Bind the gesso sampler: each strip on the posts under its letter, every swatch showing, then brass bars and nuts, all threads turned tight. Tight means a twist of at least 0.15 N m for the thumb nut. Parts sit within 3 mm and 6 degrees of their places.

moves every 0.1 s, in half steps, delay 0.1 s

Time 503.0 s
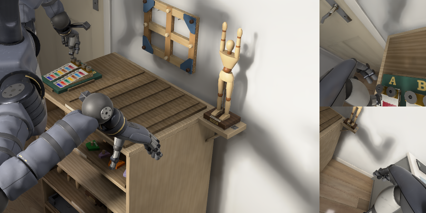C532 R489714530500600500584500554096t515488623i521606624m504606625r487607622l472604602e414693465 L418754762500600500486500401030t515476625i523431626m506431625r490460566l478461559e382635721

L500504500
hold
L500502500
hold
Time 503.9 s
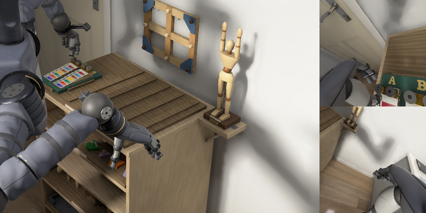C532 R489714530500600500584500554096t515488623i521606624m504606625r487607622l472604602e414693465 L418755762500600500486500401030t515476625i523431626m506431625r490460566l478461559e381637722

L498518501
L498512501
L500508500
hold
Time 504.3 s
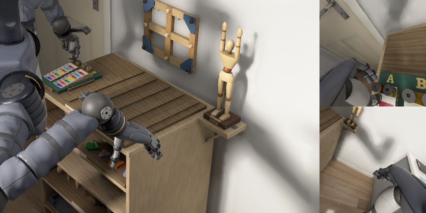C532 R489714530500600500584500554096t515488623i521606624m504606625r487607622l472604602e414693465 L418759762500600500486500401030t515476625i523431626m506431625r490460566l478461559e380640724

hold
hold
Lt500494500i500506500m500505500
hold
L500500500500502500500t500494500i500506500m500505500
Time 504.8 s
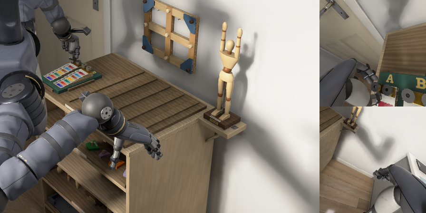C532 R489714530500600500584500554096t515488623i521606624m504606625r487607622l472604602e414693465 L418759762500600500486500401022t515472625i523435626m506435625r490460566l478461559e380640724

Lt500494500i500506500m500505500
L500500500t500500499i500506499m500505500
L500500500500502500500i500502499m500505500
Lt500500499m500505500
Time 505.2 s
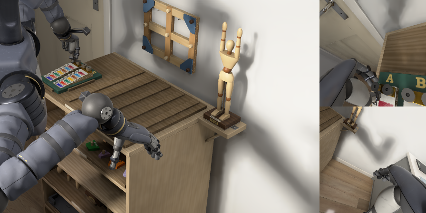C532 R489714530500600500584500554096t515488623i521606624m504606625r487607622l472604602e414693465 L418759762500600500485500401017t515472625i524439626m506440626r490460566l478461559e380640724

L500500500500504500500t500497500i500502500m500500499
L501500498500514500500t501483496i499509498m500506497r500500499l501500499
L501500498500526500500t503472490i498515495m499511494r500500497l501500497
L500500500500534500500t503472489i497516494m499512494
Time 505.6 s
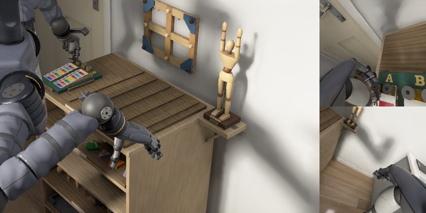C532 R489714530500600500584500554096t515488623i521606624m504606625r487607622l472604602e414693465 L418759762500600500471500404013t515468624i525440626m506442625r490460564l479461557e377640724

L500500500500534500500t503472489i496517494m499513494r500500497l501500497
L501500502500534500500t502472489i496517493m500513494r500500497
L501500502500534500500l500500498
L500500500500534500500m501511495r500500497l500500498
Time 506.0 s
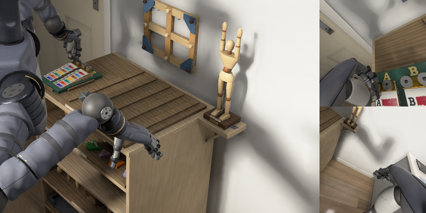C532 R489714530500600500584500554096t515488623i521606624m504606625r487607622l472604602e414693465 L418759762500600500450500413012t518469624i524440626m505444624r490460561l479461555e370642723

L502500499500532500500t499470487i496518493l500500498
L502500499500534500500t498466485i496520492m500512494r500499497l500499498
L502500499500534500500t498463482i496522491m499513493
L501502498500534500500t497463482i495522490l500499499
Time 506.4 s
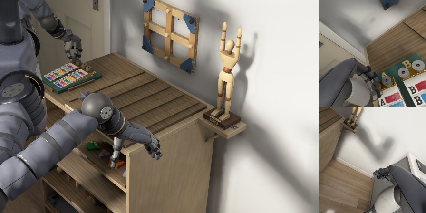C532 R489714530500600500584500554096t515488623i521606624m504606625r487607622l472604602e414693465 L418759762500600500428500431010t521467624i528441626m505445624r490459558l479460552e363645723

L502502499500532500500t496464482r499499499l500499499
L502502499500520500500i495522490m500514492
L500500500500508500500t495465482i503527488m501513493r500499499l500499499
L502500499
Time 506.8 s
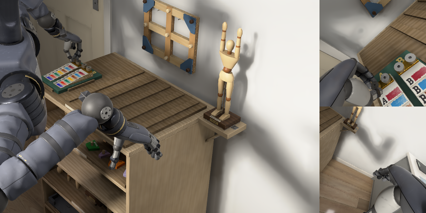C532 R489714530500600500584500554096t515488623i521606624m504606625r487607622l472604602e414693465 L418759762500600500420500440009t521466624i522438626m503446624r490459557l478459551e358648722

Lt493466483i497525489r500498499
L504500499498502501500
Lt491465482i496523490m500511494
L503500497500502500500t491464482i492520492
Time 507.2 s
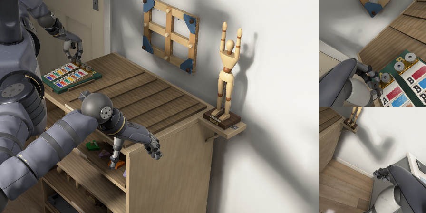C532 R489714530500600500584500554096t515488623i521606624m504606625r487607622l472604602e414693465 L417759762500600500419500441009t521467624i530442625m506445624r490457556l478458551e358648722

Lt491464482i490517493
Lt500464482m498515491
L504502499500502500500i493520491
L502500501500502500500
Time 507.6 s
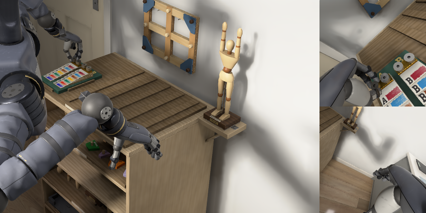C532 R489714529500600500584500554096t515488623i521606624m504606625r487607622l472604602e413693465 L418759761500600500419500442008t519466624i525440626m501446623r490457556l478458551e358648722

Li495522490m504513493
hold
L499500504t500465483i498523490
Lt499473489i503521492m504510495
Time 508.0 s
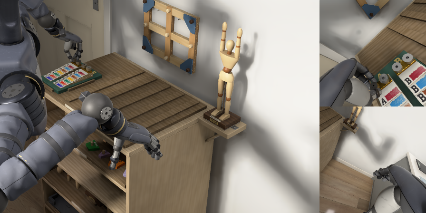C532 R489714529500600500584500554096t515488623i521606624m504606625r487607622l472604602e413693465 L418759761500600500418500443010t519467624i517438626m501446623r490457556l478458551e357648722

Lt499490497i503508498m502503499
Lt500501500i499499500m499499500
L501502502500498500500t499502500i497498500m498498500
L501500502500490500500t499502500i499497500m499497500
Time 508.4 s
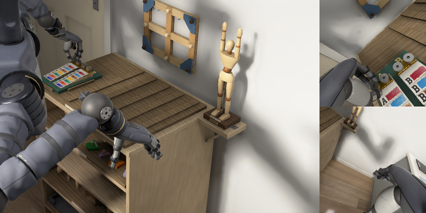C532 R489714530500600500584500554096t515488623i521606624m504606625r487607622l472604602e414693465 L418759762500600500419500442014t520469624i519436626m501444624r490457556l478458551e357648722

L501500502500458500500t499503500i499497500m499496500
L501498502500422500500t497505500i501494499m501492501r500502503l500502504e590454507
L500498500500404500500t496505500i503497499m503492501r500503504l500501503
L501498498500400500500t497502500m504493501r500500505l501502505e606472506
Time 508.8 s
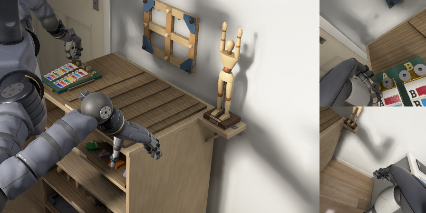C532 R489714530500600500584500554096t515488623i521606624m504606625r487607622l472604602e413693465 L418759762501600500456500410026t517474624i520431625m501436625r490459559l478460554e373641723

L497500497501430502500i503501500r500501503l500500503
L498502499501472502500m503498500r500500502l500500503
L498500501m502499500r500500502l500500502
Lr500500502
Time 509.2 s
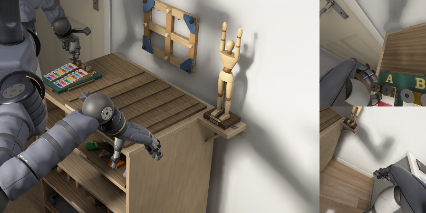C532 R489714530500600500584500554096t515488623i521606624m504606625r487607622l472604602e414693465 L418759762500600500486500401028t515475624i523432625m506432625r490459562l478460557e382639724

Lr500500502l501500501
Lr500500502l501500501
Lt500495500i500505500m501504500r500501502l501501502
hold
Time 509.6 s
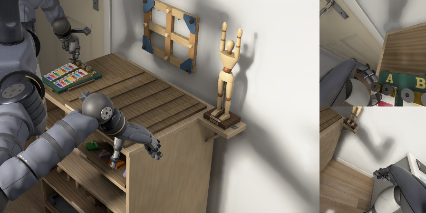C532 R489714530500600500584500554096t515488623i521606624m504606625r487607622l472604602e414693465 L418759762500600500486500401026t515474624i523434625m506433625r490460565l479461559e382639724

L498500501500502500500t500495500i500505500m500504500r500500501
L500500500t499500500i500505500m500504500
Li500505500m500504500
Li500500499m500505501
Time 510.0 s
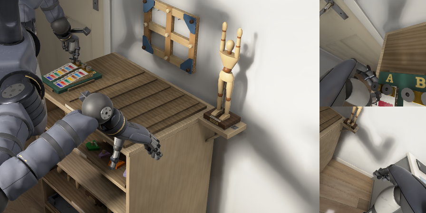C532 R489714530500600500584500554096t515488623i521606624m504606625r487607622l472604602e414693465 L418759762500600500485500401019t515472625i524439626m507438625r490460566l479461560e382639724

L500500500500502500500t500495499i500503499m500501500
Lt502480494i499510497m499507496r500500498l500499498
L499500498500506500500t503470489i498515495m499512493r500500497l500500497
L500500500500520500500t503473490r500500497l501500497
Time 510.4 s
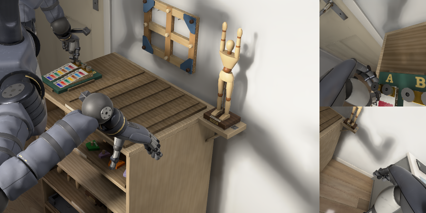C532 R489714530500600500584500554096t515488623i521606624m504606625r487607622l472604602e414693465 L418759762500600500483500401014t516469624i525440625m506440625r490460564l479461558e381639724

L501500502500530500500i497515494r500500497l501500497
L501500502500534500500t502470487i496517493m499513493r500500497
L500500500500534500500t501471488i496516494m499511495r500500497l500500498
L500500500500534500500r500500497l500500498
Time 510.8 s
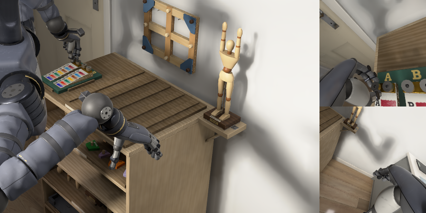C532 R489714530500600500584500554096t515488623i521606624m504606625r487607622l472604602e414693465 L418759762500600500460500408013t516469624i524439626m505442624r490460560l479461555e374640723

L502500499500534500500t501474490m501509496l500500498
L502500499500534500500t501472489i498518493r500499497l500499498
L502500499500534500500t501469486i498520492m500510495l500499498
L504502499498534501500t501465484i497522491m499511494
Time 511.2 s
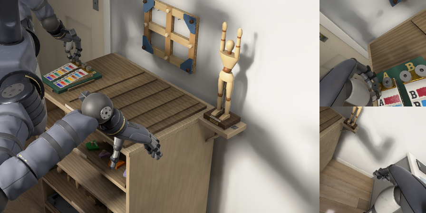C532 R489714530500600500584500554096t515488623i521606624m504606625r487607622l472604602e414693465 L418759762500600500436500423011t518468624i526440626m506444624r491459557l479460552e366643723

L501502498498534501500t500464482i495523490m499511494r499499499l500499499
L502500499500534500500i494521491
L502502499500528500500t499465483r499498499l500499499
L502500499500516500500
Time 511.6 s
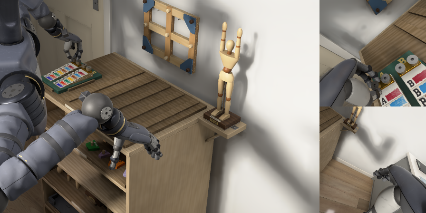C532 R488714530500600500584500554096t515488623i521606624m504606625r487607622l472604602e414693465 L417759762500600500422500438009t519467623i528441626m505444623r490458556l478459551e359647722

L504500499
L504500499500504500500
Lt498466483i491521490
hold
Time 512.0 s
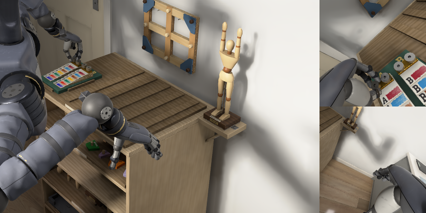C532 R489714530500600500584500554096t515488623i521606624m504606625r487607622l472604602e414693465 L417759762499600500419500441009t519467623i528441626m505444623r490457556l478458551e358648722

hold
L504500501499502498500
hold
Lt497466483i493522489
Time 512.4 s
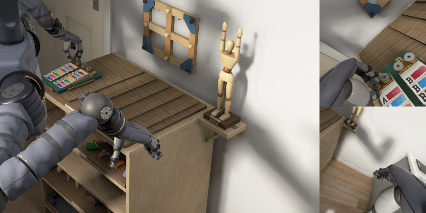C532 R488714530500600500584500554096t515488623i521606624m504606625r487607622l472604602e414693465 L418759762500600500419500442010t519467624i527441626m505444623r490457556l478458551e357648722

hold
hold
L501500502501500502500t498467484i500524490
L500500500t497466484m501510495
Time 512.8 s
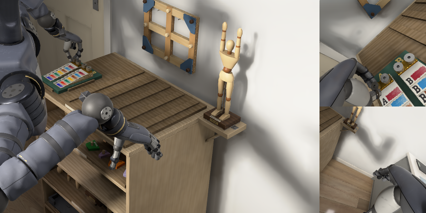C532 R489714530500600500584500554096t515488623i521606624m504606625r487607622l472604602e414693465 L418759762500600500419500442012t518468624i516438625m505444623r490457556l478458551e358648722

Lt497465483i504525490
Lt497478492i504518494m500507497
Lt499496499i499503499m499502499
Lt499501500i497500500m499499500
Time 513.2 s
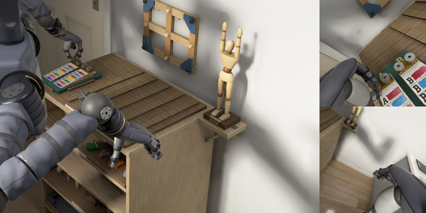C532 R489714530500600500584500554096t515488623i521606624m504606625r487607622l472604602e414693465 L418759762500600500419500442014t518469624i518438626m505444624r490457556l478458551e358648722

L501502498500500500500t500502500i498498500m500497500
L502500499499484498500t499503500i499497500m500496500
L502498499499446498500t499505499i498495499m500493500r500501501l500501501
L500498500500416500500t498504500i502497499m501491501r500501502
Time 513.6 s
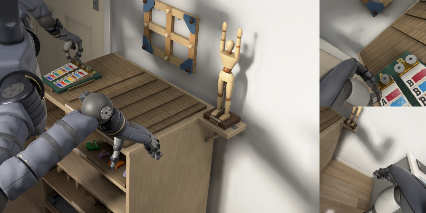C532 R488714530500600500584500554096t515488623i521606624m504606625r487607622l472604602e414693465 L418759762501600500431500428022t517473624i516434626m504439624r490457556l478459551e363645723

L500498500501402502500t498502500i504499499m501493501r500502506l501502505
L499500498501406502500i506500500r500501504l501501504
L498502499501442502500t499499500m501499501
L496500499i503500501r500500502l500500502
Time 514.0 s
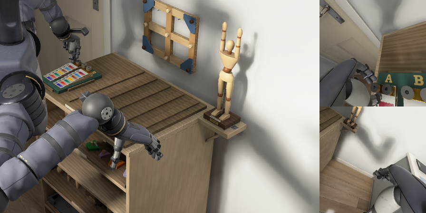C532 R489714530500600500584500554096t515488623i521606624m504606625r487607622l472604602e414693465 L418759762500600500486500401028t515475624i522432625m506432625r490459561l478460555e380640724

Li502500500
Lr500500502l500500502
Lt500496501i500506500m500505500r500501504l501500503
Li500505500
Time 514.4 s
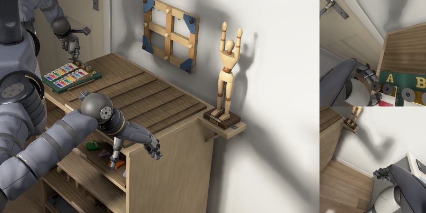C532 R489714530500600500584500554096t515488623i521606624m504606625r487607622l472604602e414693465 L418759762500600500486500401025t515474624i524434626m506433625r490460564l478461558e380640724

Lt500496500i500505500m500505500
Lt500494500i500506500m500505500
L500500500500502500500t500499500m500505500
Li500500499m500505500
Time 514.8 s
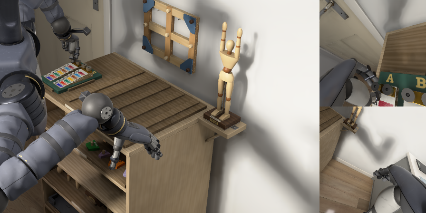C532 R489714530500600500584500554096t515488623i521606624m504606625r487607622l472604602e414693465 L418759762500600500485500401017t516471625i524439626m506439626r490460566l479461559e379640724

Lt500489497i499506498m500504498r500500499
L500502500498502501500t502473490i498513495m500510494r500500497l500500498
L500500500498506501500t503469488i497515495m499512494
L500500500500516500500m499511494r500500497l501500497
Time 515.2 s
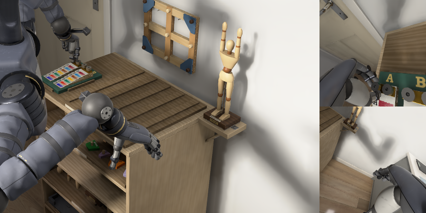C532 R489714530500600500584500554096t515488623i521606624m504606625r487607622l472604602e414693465 L418759762499600499483499401013t516469624i524440625m506441625r490460564l479461558e379640724

L501500502501528498500t503468486i497517493m499513493r500500497
L501500502499534498500t503467485i497518493m500513493r500500497l501499498
L501500502500534500500t502464483i497520492m500514493r500500497l500500498
L501500502500534500500t501463481i496521491r500500497l500500498
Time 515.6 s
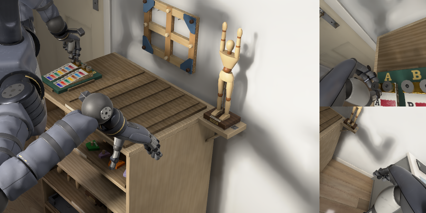C532 R488714530500600500584500554096t515488623i521606624m504606625r487607622l472604602e414693465 L418759762500600500461500408012t519468624i524439626m505443624r490460560l479460555e373641724

L502500501500534500500t499463481l500500498
L502500501500534500500r500499498l500499498
L502500501500534500500
L502500501500534500500t495464482i496523490r500499498l500499498
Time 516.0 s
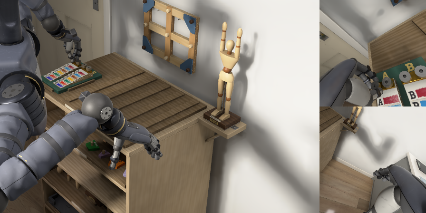C532 R489714530500600500584500554096t515488623i521606624m504606625r487607622l472604602e414693465 L417759762500600500440500420010t523467624i523438626m504445623r490460558l478459553e366643723

L502500501500536500500
L502502499500536500500t491464482i499524490r500499499l500499499
L498502501500530500500
L498502501500518500500t489465482i503525489r500498500
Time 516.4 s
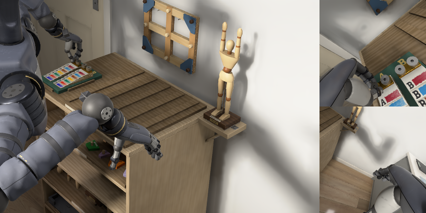C532 R489714529500600500584500554096t515488623i521606624m504606625r487607622l472604602e414693465 L418759762500600500422500438010t525466624i519438626m504444624r490459556l478458551e359647722

L501502502500508500500
Lt486466482i500525489r499498499
L499500502500502500500
hold
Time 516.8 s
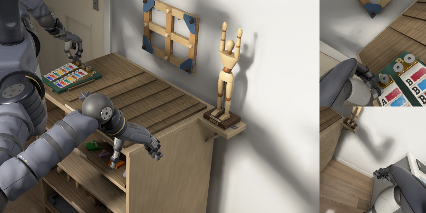C532 R489714529500600500584500554096t515488623i521606624m504606625r487607622l472604602e414693465 L418759762500600500420500440009t524465624i517438625m503444624r490457556l478458551e358648722

L499502502500502500500
Lt485466482i503526489
L499500502501502502500
hold
L499502502500502500500
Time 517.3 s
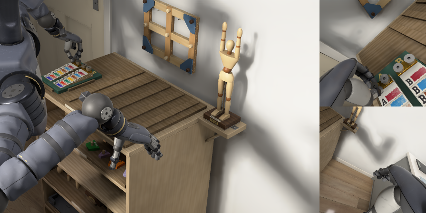C532 R489714529500600500584500554096t515488623i521606624m504606625r487607622l472604602e414693465 L418759762500600500419500441009t524465624i519438626m503444624r490457556l478458551e358648722

hold
L497502503500502500500i501524489m502512494
hold
Li502526489
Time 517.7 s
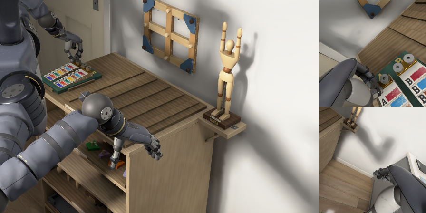C532 R489714529500600500584500554096t515488623i521606624m504606625r487607622l472604602e414693465 L418759762500600500419500442010t524466624i516439625m505444624r490457556l478458551e357649722

Lt492473488i504524490m501509496
L498500501t496492498i501505499m500503499
L498498501t500501500i493498500m499500500
Lt499502500i492495500m499498500
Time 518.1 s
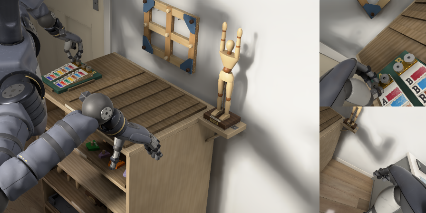C532 R489714530500600500584500554096t515488623i521606624m504606625r487607622l472604602e414693465 L418759762500600500419500442011t525467624i522439626m505443625r490457556l478458551e357648722

L498498501t499502499i496497499m500497499
Lt498504500i499496500m500495500r500500501
Lt494508500i502494500m501490500r500500503l500500503
Lt493506501i504497500m501491501r500502505l501502505
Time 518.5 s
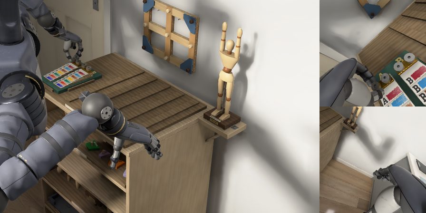C532 R489714530500600500584500554096t515488623i521606624m504606625r487607622l472604602e414693465 L418759762500600500419500442021t524471624i516433626m504439624r490457556l478458551e357648722

Lt493504501i505499500r500503507l501503504
L500496500t496501500i504500500m501498501r500502505l501502504
L500486500500496500500i503500500r500500502l500501504
L503476497500492500500t499499500m501500500r500500502l500500502
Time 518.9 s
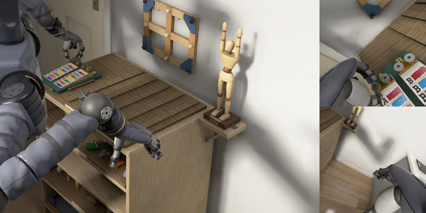C532 R489714530500600500584500554096t515488623i521606624m504606625r487607622l472604602e414693465 L418758762500600500419500442031t516476624i522431626m506431625r490459563l479461557e358647721

L516474483500480500500t499500500r500500502l500500502
L525482472500470500500e559454495
L525496472500470500500
L519506480500476500500
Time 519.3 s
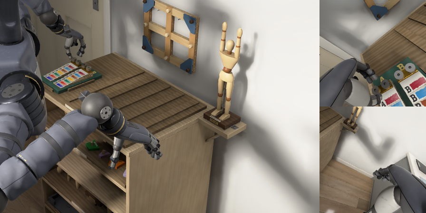C532 R489714530500600500584500554096t515488623i521606624m504606625r487607622l472604602e413692465 L421754758500600500429500429030t516476624i523431626m506431625r490459565l478461560e368638720

L509506489
hold
L500498500500500500500
L500500500
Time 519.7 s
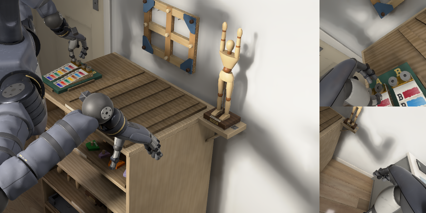C532 R489714530500600500584500554096t515488623i521606624m504606625r487607622l472604602e413692465 L423755756500600500435500424030t516476624i523431626m506431625r490459565l478461560e371638721

hold
hold
hold
L500506500
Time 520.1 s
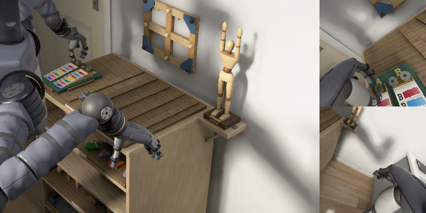C532 R489714530500600500584500554096t515488623i521606624m504606625r487607622l472604602e413692465 L423755756500600500435500424030t516476624i523431626m506431625r490459565l478461560e371638721

L500512500
L500516500
L500516500
L500514500
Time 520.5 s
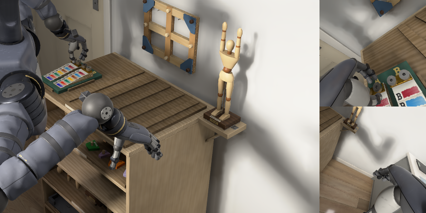C532 R489714530500600500584500554096t515488623i521606624m504606625r487607622l472604602e413692465 L423758756500600500435500424030t515476624i523431626m506431625r490459565l478461560e370641723

L500508500
L500504500
hold
hold
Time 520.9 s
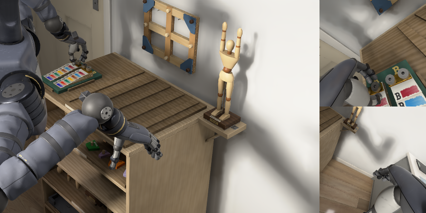C532 R489714530500600500584500554096t515488623i521606624m504606625r487607622l472604602e413692465 L423759756500600500435500424030t515476624i523431626m506431625r490459565l478461560e370642724

hold
Lt499495500i501506500m500504500
hold
Li500506500m500505500
L500500500500502500500t500496500i500506500m500505500
Lt500496500i500506500m500505500
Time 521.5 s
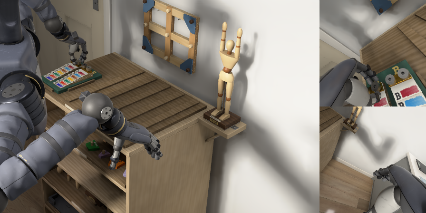C532 R489714530500600500584500554096t515488623i521606624m504606625r487607622l472604602e413692465 L423759756500600500435500424019t515471624i524438626m506437625r490459565l478461560e370642723

Lt500501500i500501499m500505500
L500500500500502500500m500505500
L500500500500504500500t500499500i499503499m500499500
L500500500500516500500t502485496i498510498m500505497r500500499l501500499
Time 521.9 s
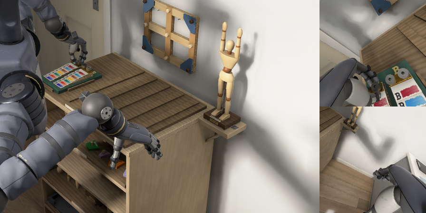C532 R489714530500600500584500554096t515488623i521606624m504606625r487607622l472604602e413692465 L423759756500600500434500425018t515472625i524439625m506440626r490459565l478461560e370642723

L499500498500528500500t503475492i498514496m499509495r500500497l501500497
L500500500500532500500t503474490i497516494m499511494
L500500500500534500500t502473490i497517494m499511495r500500497l501499497
L500500500500534500500t502473489i496517493m500511495r500500497l501499497
